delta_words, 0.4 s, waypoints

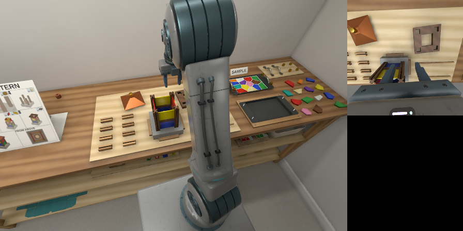R -5 478 574, -1 100 3, 96 0 28, 54. Camera 682, 0 78 62, 100 0 0

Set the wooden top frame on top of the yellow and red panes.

R right 50 down 91 away 68 tipnear 2 ccw 2 tipright 1
